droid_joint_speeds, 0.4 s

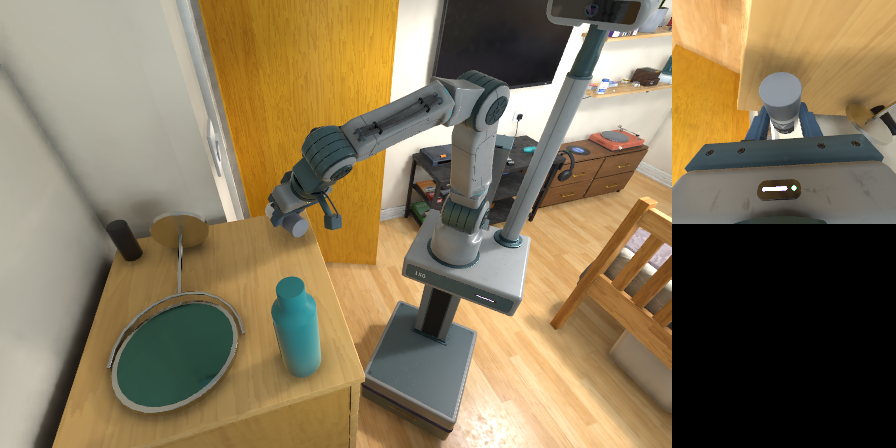R joints 8 15 -20 84 -28 72 -91, 484 -319 49, -7 -56 -83, 95 -30 12, 40. Torso joints 615. Camera 902 44 481, -66 -38 -64, -48 88 -2

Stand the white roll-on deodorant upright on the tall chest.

[-0.06, -0.15, -0.10, 0.12, 0.07, -0.28, 0.94, 0.72, 0.000]
